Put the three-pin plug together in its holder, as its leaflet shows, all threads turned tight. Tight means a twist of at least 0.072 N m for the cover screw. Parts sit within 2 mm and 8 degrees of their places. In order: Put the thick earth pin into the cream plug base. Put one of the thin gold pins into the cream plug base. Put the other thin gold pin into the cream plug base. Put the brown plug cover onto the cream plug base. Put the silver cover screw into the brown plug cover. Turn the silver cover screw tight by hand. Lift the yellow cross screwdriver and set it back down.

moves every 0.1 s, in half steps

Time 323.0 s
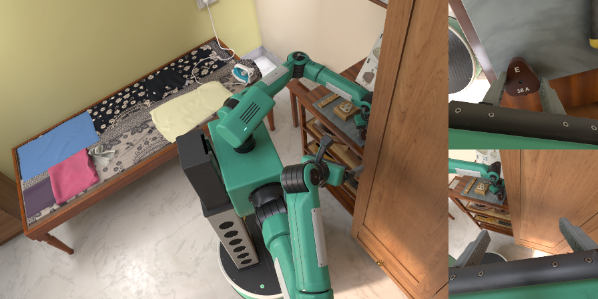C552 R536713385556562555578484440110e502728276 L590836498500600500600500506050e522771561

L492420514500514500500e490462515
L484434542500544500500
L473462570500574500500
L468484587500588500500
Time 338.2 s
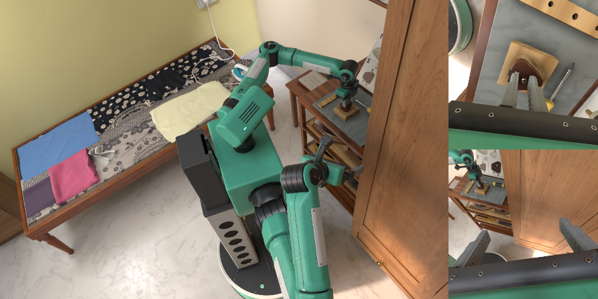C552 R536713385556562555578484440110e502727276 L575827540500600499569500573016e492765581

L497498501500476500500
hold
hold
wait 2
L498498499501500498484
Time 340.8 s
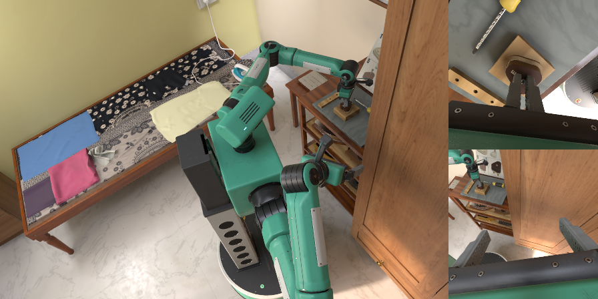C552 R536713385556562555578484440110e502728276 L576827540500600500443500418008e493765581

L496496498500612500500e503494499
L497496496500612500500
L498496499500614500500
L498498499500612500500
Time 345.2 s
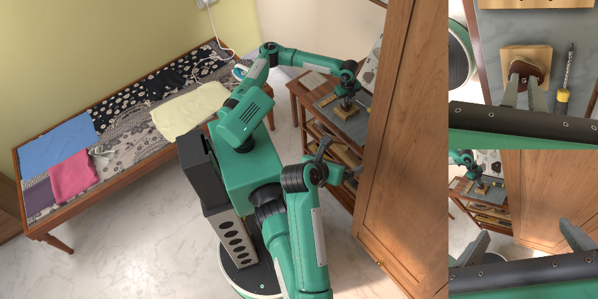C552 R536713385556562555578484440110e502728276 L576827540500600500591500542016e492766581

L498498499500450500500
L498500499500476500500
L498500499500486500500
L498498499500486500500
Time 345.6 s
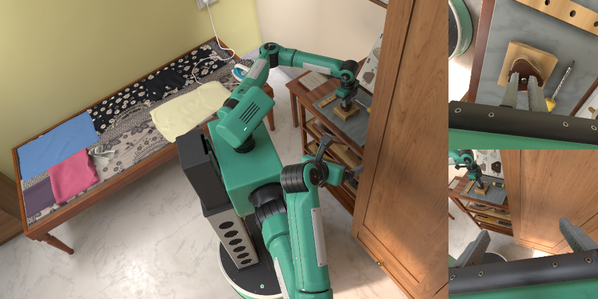C552 R536713385556562555578484440110e502728276 L576827540500600500577500564016e492767581

L497498501500486500500
L497498501500488500500
L497498501500488500500
L498498499499486497500e500496500
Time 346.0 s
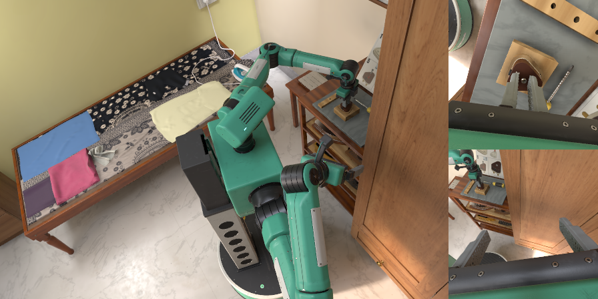C552 R536713385556562555578484440110e502728276 L576827540500600500570500571016e492767581

L498498499499486497500
L500498496500488500500e504512497
L502498492500488500500e505558491
L499498497500486500500e500602484
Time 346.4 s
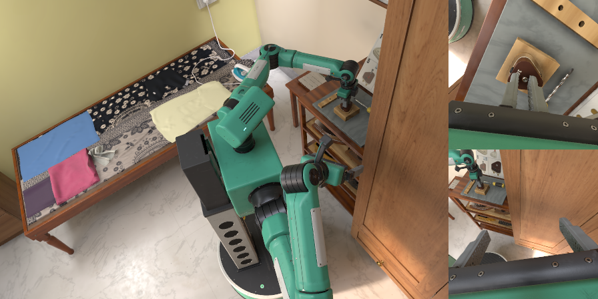C552 R536713385556562555578484440110e502728276 L576827539500600500564500577016e492771581

L502496496501488498500e503628470
L504496497503488499500e512644449
L494502506500486500500e508642439
L490506510499488502500e501592457
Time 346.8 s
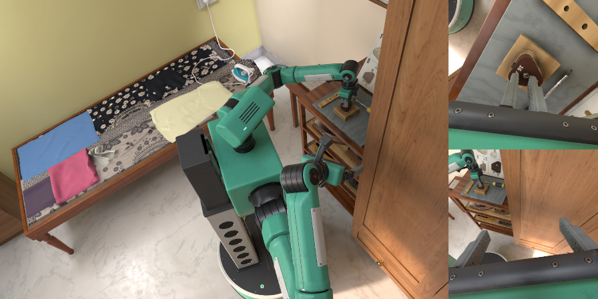C552 R536713385556563555578484440110e502728276 L576827539501600500556500583016e493799572

Le501536482
L496498503
hold
L497498501500500500485
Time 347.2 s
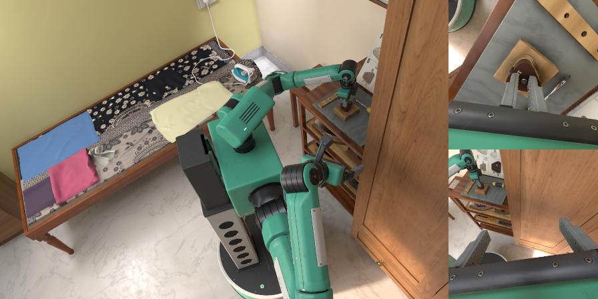C552 R536713385556562555578484440110e502728276 L575827540500600500554500584016e492803570

hold
hold
hold
L498498499500510500500
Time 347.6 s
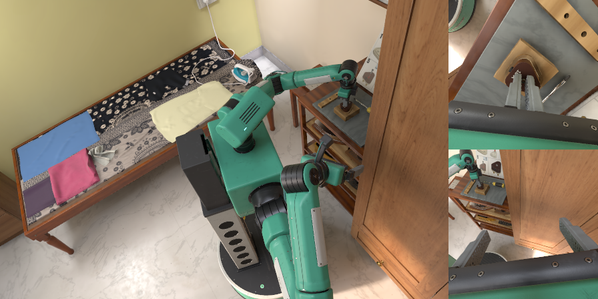C552 R536713385556562555578484440110e502728276 L575827540500600500554500584007e492803570

L500498500502548501500e499470515
L500498500502586501500e497440530
L497498501500604500500
L497498501498608499500e496468516
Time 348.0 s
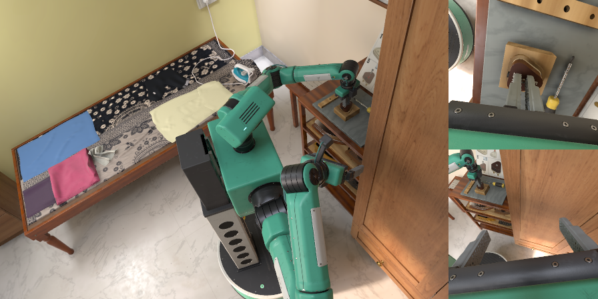C552 R536713385556562555578484440110e502728276 L576827540500600500583500555007e492795574

L498498499500608500500
L498498499500610500500
L498498499500608500500
L498498499499608502500
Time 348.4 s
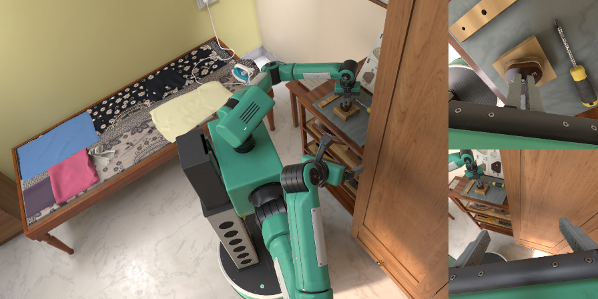C552 R536713385556562555578484440110e502728276 L576827540501600500595499469007e491791576

L498498499501608503500
L498498499500608500500
L498498499500608500500
L498498499500608500500
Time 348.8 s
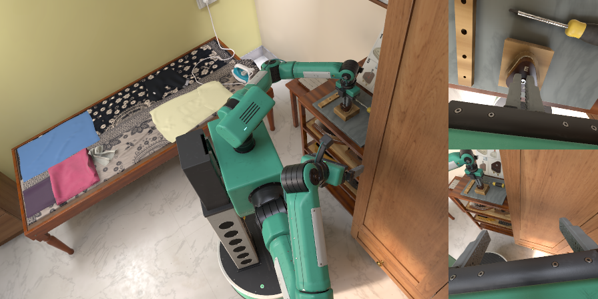C552 R536713385556562555578484440110e502728276 L576827540500600500554500416007e492788577

L498498499500608500500
L498498499499608502500
L498498499499608502500
L498498499500608500500
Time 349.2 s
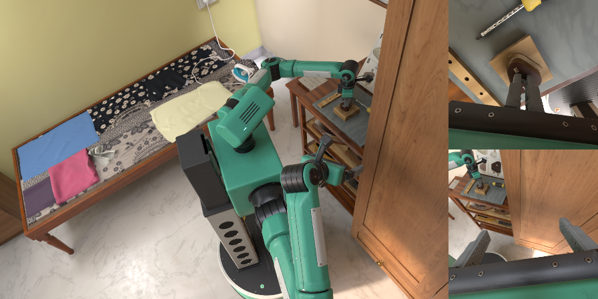C552 R536713385556562555578484440110e502728276 L576827540500600500469500405007e492785578

L498498499500608500500
L496498498500608500500
L496498498500608500500
L496498498499608502500
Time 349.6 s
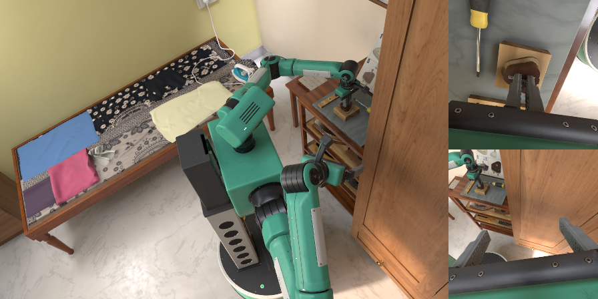C552 R536713385556562555578484440110e502728276 L576828540501600500415501447007e491783579

L496498498501608503500
L496498498501608503500
L496498500500608500500
L497496501499608502500
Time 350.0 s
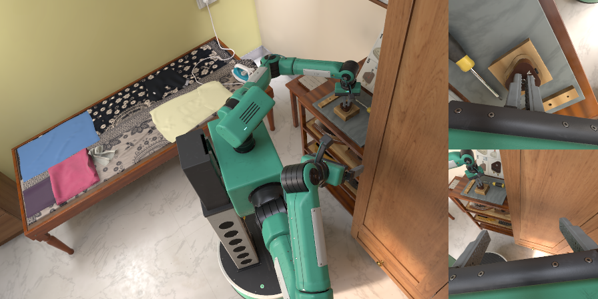C552 R536713385556562555578484440110e502728276 L576828540501600500405500532007e491781579

L497496501500608500500
L496498498502608501500
L496498500502608501500
L497498501499608502500
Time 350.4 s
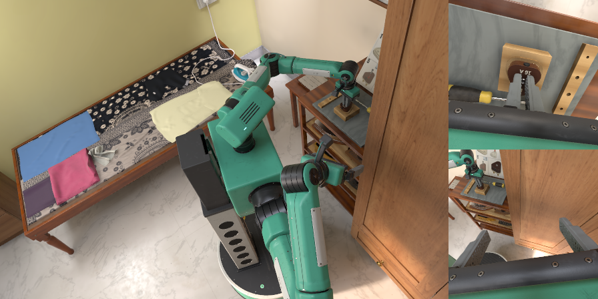C552 R536713385556562555578484440110e502728276 L576828540501600500456500590007e491780580

L497496501499608502500
L497496501500600500510
L498496499500562500509
hold
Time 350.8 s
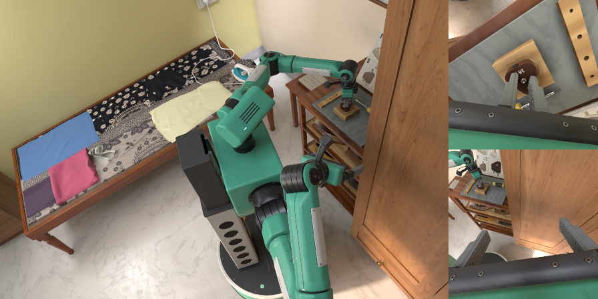C552 R536713385556562555578484440110e502728276 L575827540500600499520500598016e491778580

L497500501
L497500501500488500500
L498498499501450498500
L498498499501410498500
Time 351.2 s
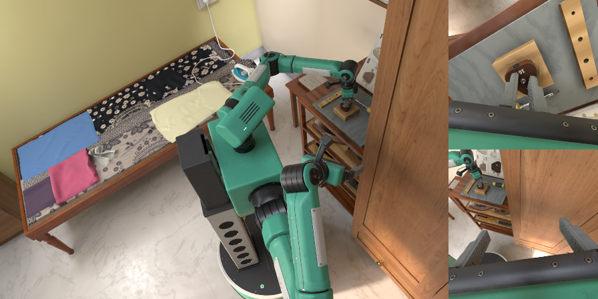C552 R536713385556562555578484440110e502728276 L575827540500600500514500599016e491779580

L498500499500390500500
L500498500500386500500
L500498500500388500500
L500498500498388499500
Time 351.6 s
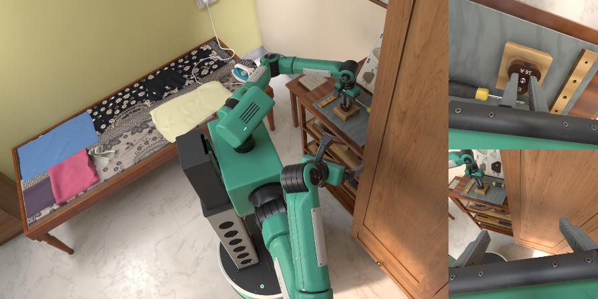C552 R536713385556562555578484440110e502728276 L576827540500600500432500573016e492781579

L498498499499388497500
L498498499501388498500
L500498500500386500500e504504497
L500500500498388499500
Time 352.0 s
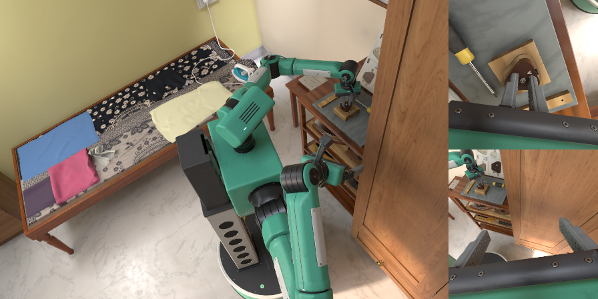C552 R536713385556562555578484440110e502728276 L576827540500600500400500500016e492782579

L500498500499388497500
L497498501501386498500
L497498501500386500500
L499498502500388500500
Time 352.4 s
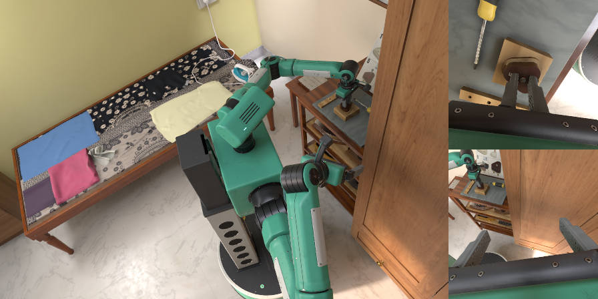C552 R536713385556562555578484440110e502728276 L576827540500600500432500426016e492784578

L499498502500388500500
L497500501501386498500
L497500501501386498500
L498498499499386497500
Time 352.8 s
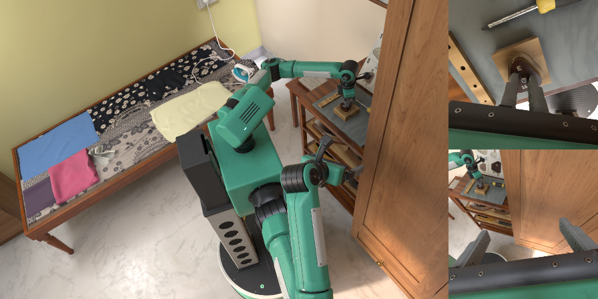C552 R536713385556562555578484440110e502728276 L576828540500600500508500400016e492787578

L498498499498388499500
L497498501500388500500
L497498501500388500500
L497498501501386498500
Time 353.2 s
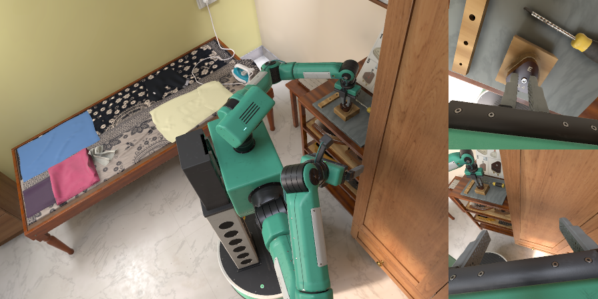C552 R536713385556562555578484440110e502728276 L576828540500600500578500438016e492790577

L498498499501386498500
L496500498500386500500e503510495
L496500498498388499500
L498498499498386499500
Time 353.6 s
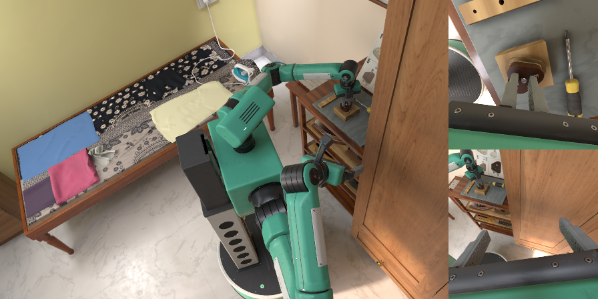C552 R536713385556562555578484440110e502728276 L576828540500600500599500516016e491793576

L498498499500386500500
L498498499500398500500
L498498499500438500500
hold
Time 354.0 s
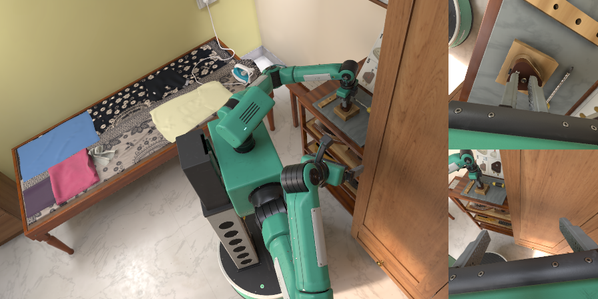C552 R536713385556562555578484440110e502728276 L576827540500600500567500575016e492796574

hold
L497498501500500500484
hold
hold
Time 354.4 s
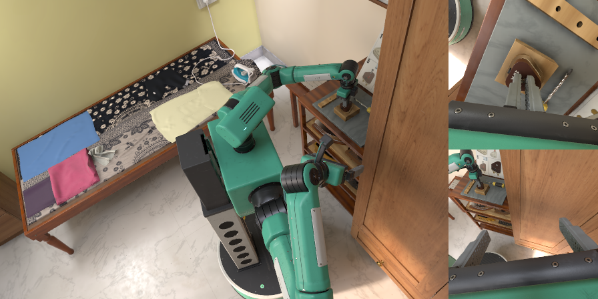C552 R536713385556562555578484440110e502728276 L576827540500600500565500576008e492796574

hold
hold
L498500499500530500500
L497500501500574500500
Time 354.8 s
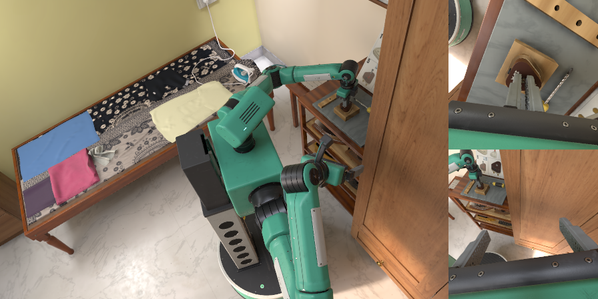C552 R536713385556562555578484440110e502728276 L576827540500600500567500574007e492795574

L499500502500602500500
L499500502500610500500
L497500501500612500500
L498500499500612500500
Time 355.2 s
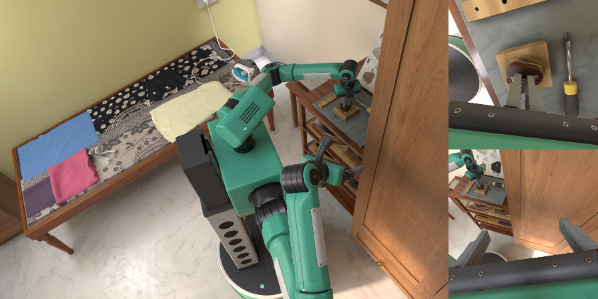C552 R536713385556562555578484440110e502728276 L576828540500600500600500500008e491792576

L498500499500612500500
L498500499500614500500
L497498501500614500500
L497498501500614500500
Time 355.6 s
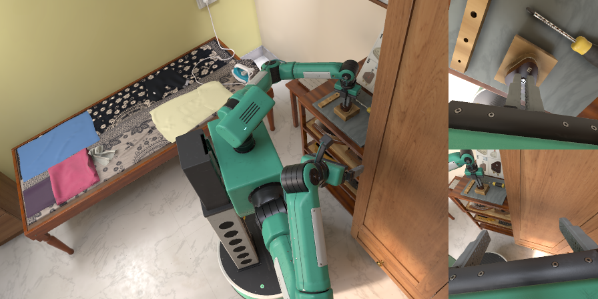C552 R536713385556562555578484440110e502728276 L576828540500600500575500434008e492789577

L498498499500612500500
L498498499502612501500
L498498499500612500500
L498498499500612500500
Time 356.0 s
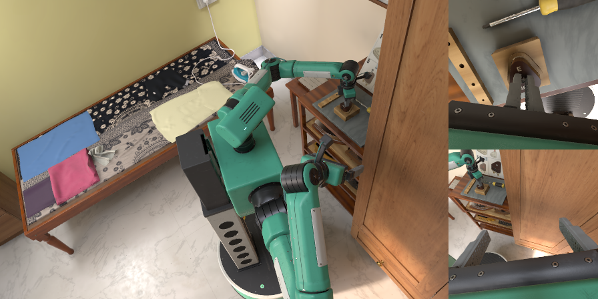C552 R536713385556562555578484440110e502728276 L576828540500600500503500400008e492786578

L498498499500612500500
L498498499500612500500
L497498501499612502500
L496498500502612501500
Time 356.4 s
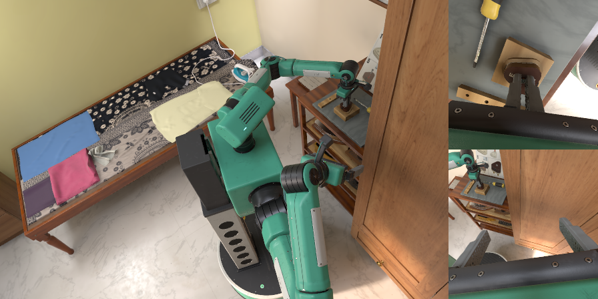C552 R536713385556562555578484440110e502728276 L576828540500600500422500437008e491784579

L496498498502614501500
L496498498502614501500
L496498500499612502500
L496498500499612502500
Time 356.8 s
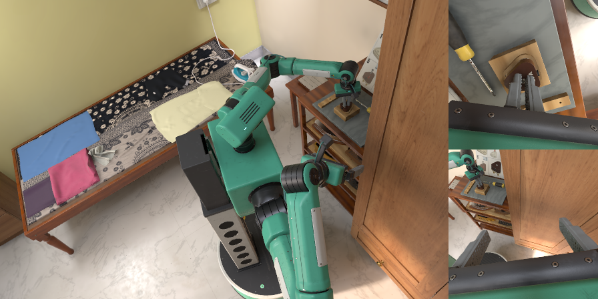C552 R536713385556562555578484440110e502728276 L576828540501600500400501504008e491782579

L496498500501614503500
L496498500502612501500
L496498500502612501500
L496498500501612503500
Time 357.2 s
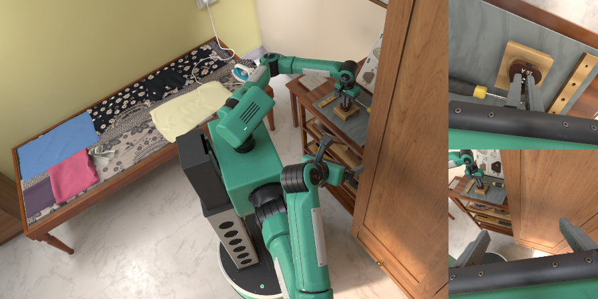C552 R536713385556562555578484440110e502728276 L576828540501600500444500583008e491780580

L497498501501612503500
L497498501499612502510
L497498501500584500509
L498498499500540500500
